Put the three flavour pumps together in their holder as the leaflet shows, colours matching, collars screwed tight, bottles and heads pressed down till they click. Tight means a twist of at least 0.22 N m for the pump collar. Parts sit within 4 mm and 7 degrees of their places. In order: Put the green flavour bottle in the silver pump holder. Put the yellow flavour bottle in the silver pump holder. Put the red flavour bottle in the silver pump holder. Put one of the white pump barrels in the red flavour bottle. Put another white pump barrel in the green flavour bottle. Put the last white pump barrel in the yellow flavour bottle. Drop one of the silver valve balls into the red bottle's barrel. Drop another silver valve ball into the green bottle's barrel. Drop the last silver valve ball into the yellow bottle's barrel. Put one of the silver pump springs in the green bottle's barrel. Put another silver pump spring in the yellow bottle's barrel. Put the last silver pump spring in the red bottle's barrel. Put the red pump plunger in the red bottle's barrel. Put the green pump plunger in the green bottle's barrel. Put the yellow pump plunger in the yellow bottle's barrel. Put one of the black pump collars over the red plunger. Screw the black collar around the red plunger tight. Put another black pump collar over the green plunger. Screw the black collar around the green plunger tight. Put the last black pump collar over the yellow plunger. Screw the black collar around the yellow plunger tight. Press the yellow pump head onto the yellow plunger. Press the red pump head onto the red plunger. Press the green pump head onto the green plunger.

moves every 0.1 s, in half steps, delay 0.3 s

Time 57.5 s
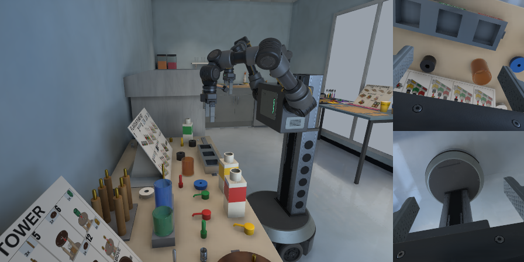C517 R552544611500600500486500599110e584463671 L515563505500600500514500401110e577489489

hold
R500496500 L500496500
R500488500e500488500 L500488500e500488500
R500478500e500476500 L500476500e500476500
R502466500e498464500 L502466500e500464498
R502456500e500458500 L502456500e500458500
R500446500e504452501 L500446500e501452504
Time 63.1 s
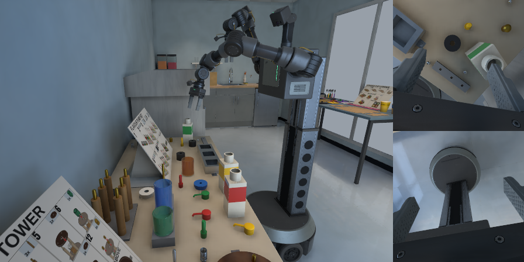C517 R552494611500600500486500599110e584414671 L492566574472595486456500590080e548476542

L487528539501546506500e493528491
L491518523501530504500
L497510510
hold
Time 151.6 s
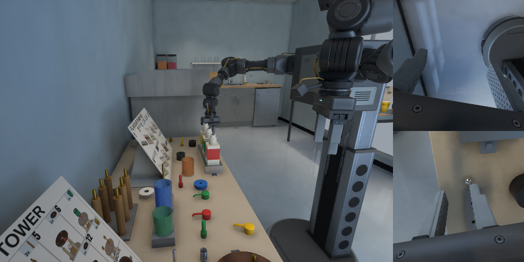C517 R518609566501600500404501472029e552503602 L581550376500600500519500598078e635470352

hold
hold
hold
R496512497500504500500
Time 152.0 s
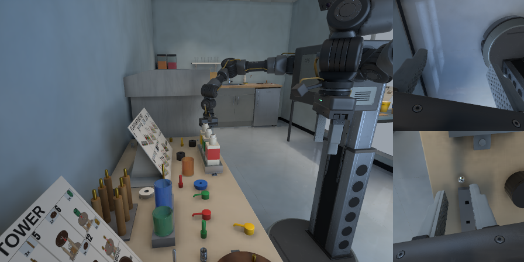C517 R517610566500600500404500473029e552503602 L581550376500600500519500598078e635470352

R496526497500510500500
R496546497500514500500
R494556499500514500500
R496548499500510500500
R498532500
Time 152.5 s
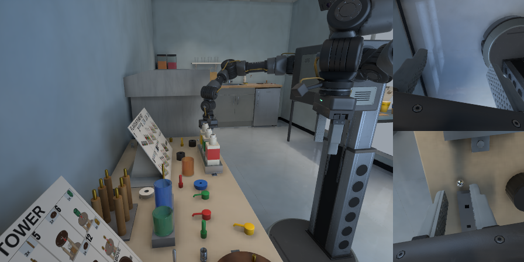C517 R517614566500600500402500478029e551507600 L581550376500600500519500598078e635470352

hold
R502504500
hold
hold
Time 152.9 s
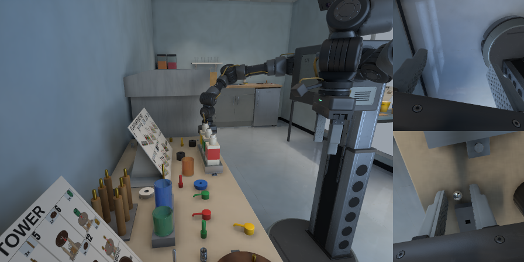C517 R516622566500600500402500483029e551513598 L581550376500600500519500598078e635470352

R500500500500500500479
hold
hold
hold
hold
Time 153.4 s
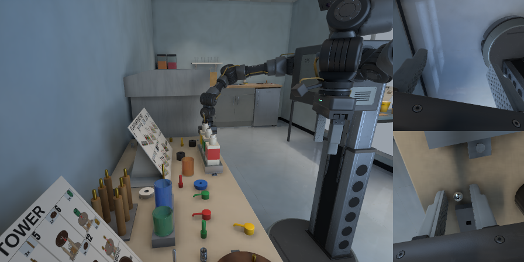C517 R516622566500600500402500483026e551513598 L581550376500600500519500598078e635470352

hold
R500496500
R500478500
R502454498
R510424485e500442514
R520402470e502428512
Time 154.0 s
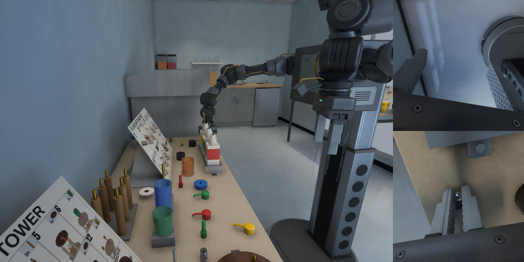C517 R516621566500600500402500483010e551512598 L581550376500600500519500598078e635470352

R528390459e501424508
R533392452e502430502
R539412437e497442481
R540430417
